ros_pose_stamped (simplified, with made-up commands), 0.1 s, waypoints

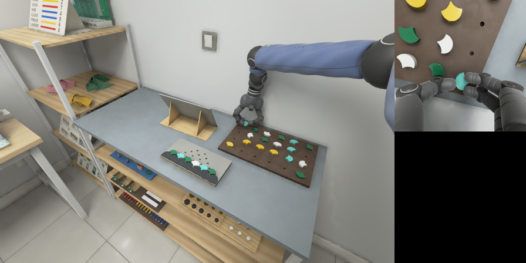R 985 -145 34, 1 5 -100, 20 98 5, 14, tips 0 -19 158, 15 18 160, -15 17 160. Camera 144 7 629, 77 10 -62, 13 -99 0
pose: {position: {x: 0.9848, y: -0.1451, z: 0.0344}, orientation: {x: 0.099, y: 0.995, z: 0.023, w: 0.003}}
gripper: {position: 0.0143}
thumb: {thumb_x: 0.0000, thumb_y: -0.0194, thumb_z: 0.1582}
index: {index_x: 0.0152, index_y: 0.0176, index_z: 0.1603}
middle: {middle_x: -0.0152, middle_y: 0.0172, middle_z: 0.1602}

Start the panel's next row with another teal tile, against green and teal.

pose: {position: {x: 0.9624, y: -0.1324, z: 0.0454}, orientation: {x: 0.057, y: 0.998, z: 0.024, w: 0.002}}
gripper: {position: 0.0000}
thumb: {thumb_x: 0.0000, thumb_y: -0.0153, thumb_z: 0.1559}
index: {index_x: 0.0152, index_y: 0.0138, index_z: 0.1585}
middle: {middle_x: -0.0152, middle_y: 0.0145, middle_z: 0.1588}
